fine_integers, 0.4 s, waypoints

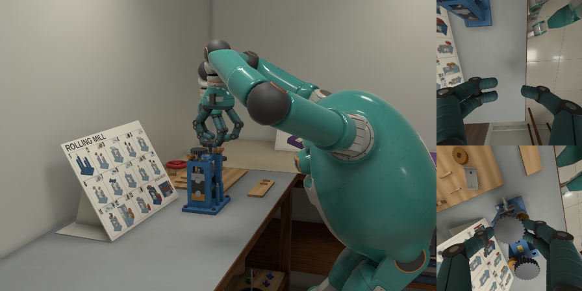R 461 -94 1008, 0 0 -100, -83 55 0, 45, tips 0 -33 145, 12 29 146, -12 29 146. L 410 211 1076, 0 1 -100, -93 36 1, 34, tips 0 26 130, 12 -25 130, -12 -25 130. Base. Camera 313 1592 1369, 7 -97 -22, -100 -7 -1
46074,-9398,100772,14842,-27662,-10,4503,0,-3299,14509,1151,2946,14624,-1152,2882,14634,41046,21064,107573,-17733,25908,146,3407,0,2632,12958,1151,-2489,13035,-1152,-2482,13011,0,0,0

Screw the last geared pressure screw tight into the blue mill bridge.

46071,-9400,101354,14809,-27682,3,5316,0,-3592,14508,1152,3362,14625,-1151,3466,14633,41052,21064,107578,-17732,25908,144,3444,0,2625,12960,1151,-2529,13022,-1152,-2500,13012,-15,1,0
